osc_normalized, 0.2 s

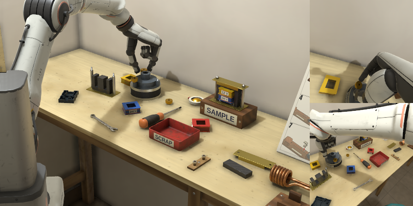R 712 -375 89, 2 1 -100, 35 -94 0, 14, tips 21 42 176, 21 92 178, 10 63 89, -14 60 80, -31 59 72. Base. Camera -1066 -263 799, 90 -8 -43, -8 -100 1

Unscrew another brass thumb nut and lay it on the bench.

[-0.001, -0.002, 0.001, 0.000, 0.012, -0.396, 0.78, 0.000, 0.000, 0.000, 0.000, 0.000, 0.000, 0.000, 0.000, 0.000, 0.000, 0.000, 0.000, 0.000, 0.000, 0.000, 0.000, 0.000, 0.000]
